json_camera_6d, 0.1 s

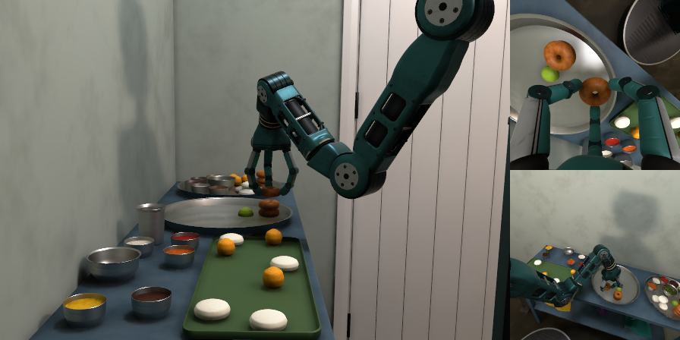R 36 43 1259, -1 99 14, 9 14 -99, 48, tips 0 -32 152, 28 16 153, -28 16 152. Base. Camera 323, 1 -99 -15
{"arm": {"position": [0.036, 0.043, 1.259], "rotation": [0.996, -0.006, 0.090, 0.090, 0.144, -0.986], "gripper": 0.048, "thumb": [0.000, -0.032, 0.152], "index": [0.028, 0.016, 0.153], "middle": [-0.028, 0.016, 0.152]}, "base": [0.000, 0.000, 0.000]}

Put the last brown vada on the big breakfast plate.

{"arm": {"position": [0.036, 0.040, 1.313], "rotation": [0.998, 0.016, -0.052, -0.054, 0.151, -0.987], "gripper": 0.033, "thumb": [0.000, -0.026, 0.151], "index": [0.021, 0.012, 0.150], "middle": [-0.021, 0.012, 0.150]}, "base": [0.000, 0.000, 0.000]}
